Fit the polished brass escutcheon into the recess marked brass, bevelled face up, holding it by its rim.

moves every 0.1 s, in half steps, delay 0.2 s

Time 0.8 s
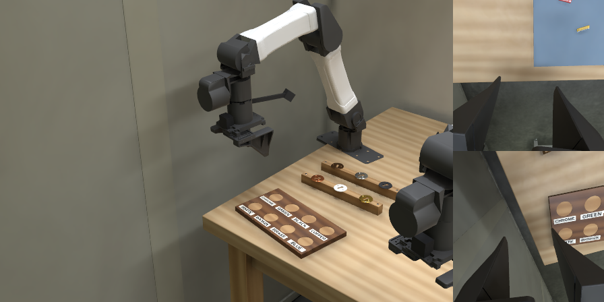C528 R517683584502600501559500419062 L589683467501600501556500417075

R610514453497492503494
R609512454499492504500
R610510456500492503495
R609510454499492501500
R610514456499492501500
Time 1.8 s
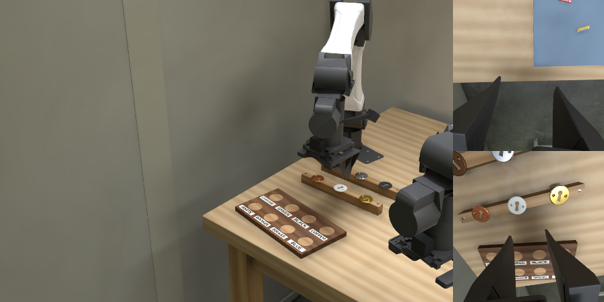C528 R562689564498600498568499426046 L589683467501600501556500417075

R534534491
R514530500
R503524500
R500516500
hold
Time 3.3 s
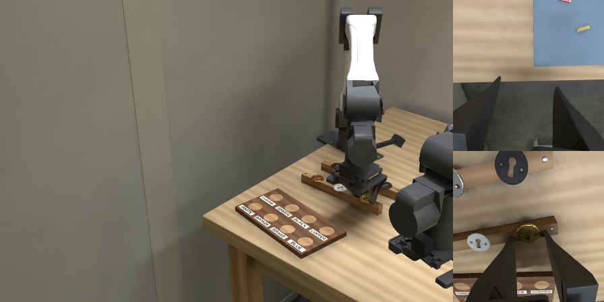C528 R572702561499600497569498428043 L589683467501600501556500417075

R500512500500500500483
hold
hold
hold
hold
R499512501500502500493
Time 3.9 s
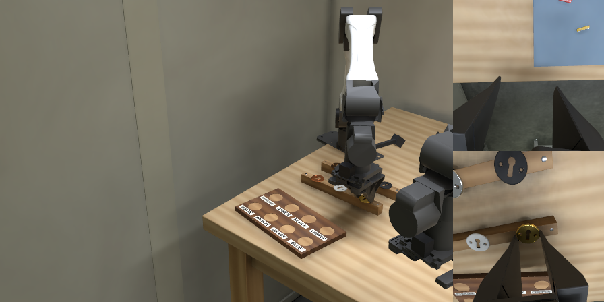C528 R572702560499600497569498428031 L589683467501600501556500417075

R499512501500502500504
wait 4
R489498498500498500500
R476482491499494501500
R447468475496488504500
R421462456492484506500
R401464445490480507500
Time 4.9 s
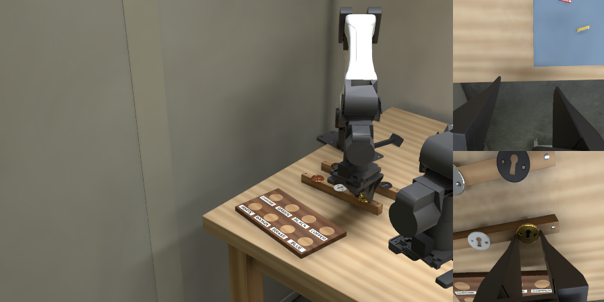C528 R568700559499600496571498430031 L589683467501600501556500417075

R391470444490478507500
R387482445490478507500
R382494447492478509500
R380502447493478507500
R382510447492478506500
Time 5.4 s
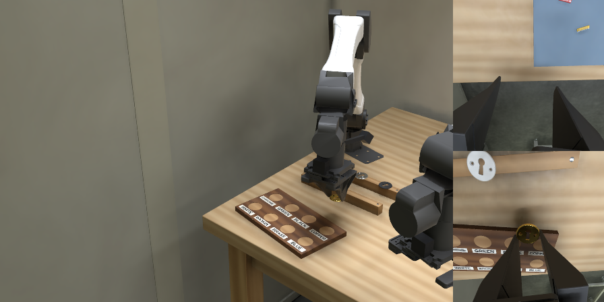C528 R548694548495599488581497441031 L589683467501600501556500417075

R397514452493482504500
R417520463495484506500
R447524478497490503500
R471528490
R489526495
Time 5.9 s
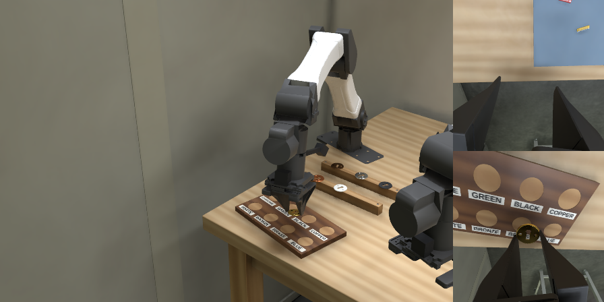C528 R526697538492598482589499453031 L589683467501600501556500417075

R496520493
hold
hold
hold
R504516501501498499500
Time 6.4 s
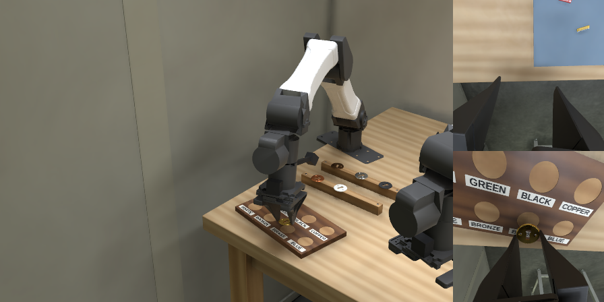C528 R524700537492598481589499454031 L589683467501600501556500417075

R507526501
R506530503503498500500
R506528500
R504520498
R504514498
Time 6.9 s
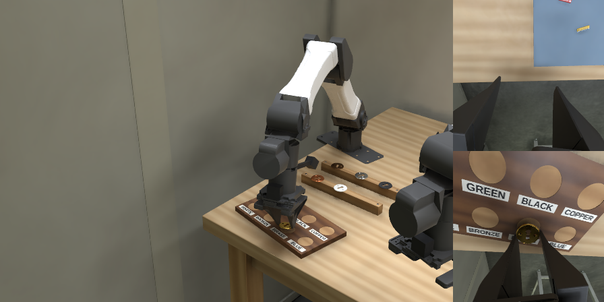C528 R525704537492598482589499455031 L589683467501600501556500417075

R504510501
R504508504
R506506508
R507506513
R508506515
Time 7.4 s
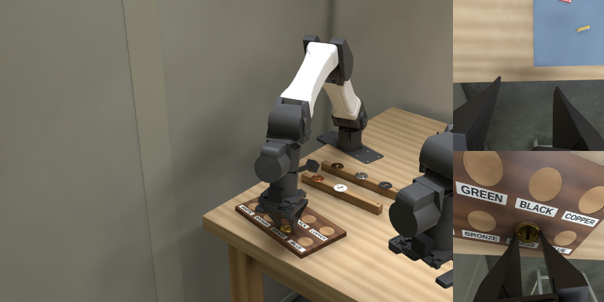C528 R525704537491598481589499455031 L589683467501600501556500417075

R510504515
R510504515506500497500
hold
hold
R507502510504500498510
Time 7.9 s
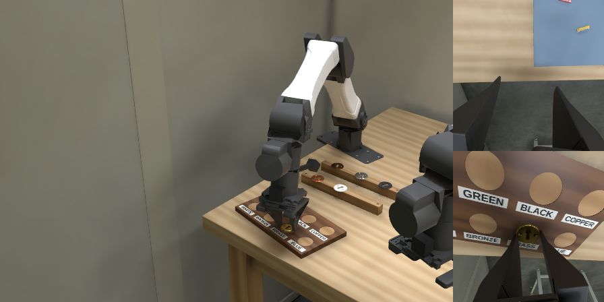C528 R525705538491598481589499455031 L589683467501600501556500417075

R507502510504500498507
hold
hold
R506502511503500497506
R506492511
R509476508
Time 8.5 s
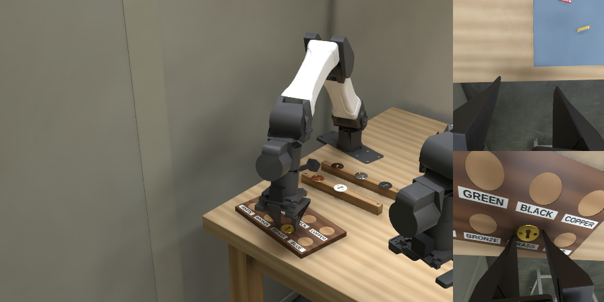C528 R525705538491598481589499455043 L589683467501600501556500417075

R512450519
R515428531
R522420538
R521430539
R518456531500500500500
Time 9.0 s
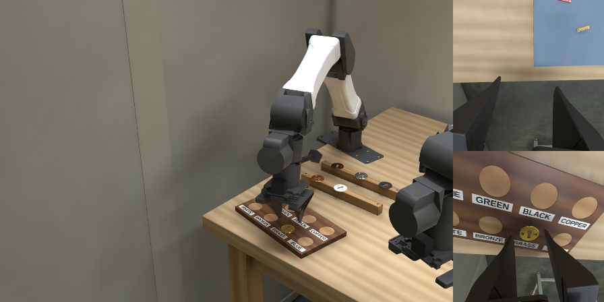C528 R528697542493598483589499455044 L589683467501600501556500417075

hold
hold
hold
hold
hold
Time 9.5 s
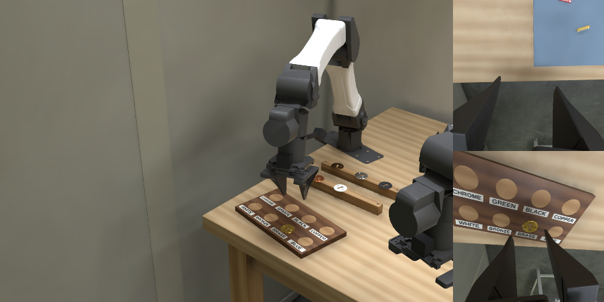C528 R530690546492598482589499455044 L589683467501600501556500417075

hold
hold
hold
hold
hold
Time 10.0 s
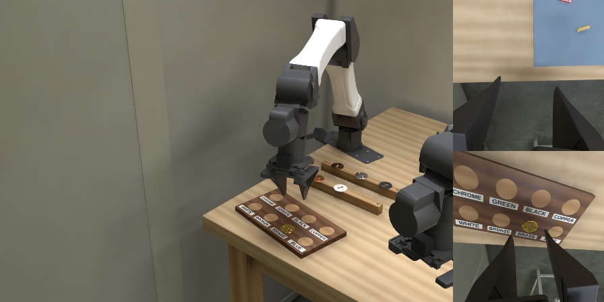C528 R530690546492598482589499455044 L589683467501600501556500417075

hold
hold
hold
hold
hold
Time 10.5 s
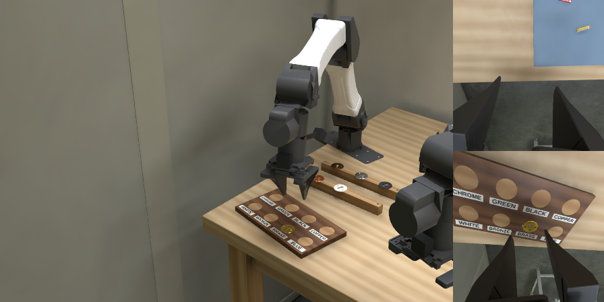C528 R530690546492598482589499455044 L589683467501600501556500417075

done
